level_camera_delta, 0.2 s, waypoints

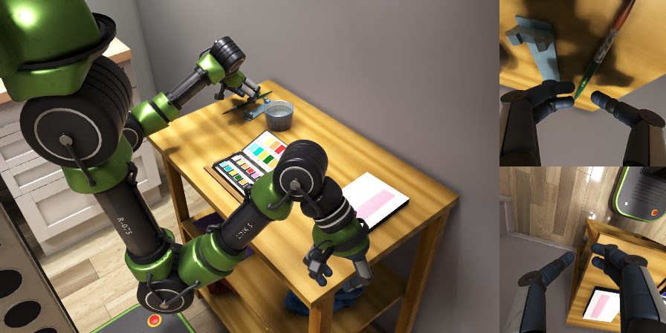R 110 669 475, 0 100 0, -84 0 54, 25, tips 0 -21 145, 12 21 147, -12 20 147. L -51 749 1215, 42 85 30, -75 14 64, 21, tips 0 19 129, 12 -18 130, -12 -18 131. Base. Camera 771, -4 65 76, 100 6 0

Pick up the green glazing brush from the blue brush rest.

R500500500t500499500i500500500m500500500 L501508499500501500499t500500500i500500500m500500500 B500500500
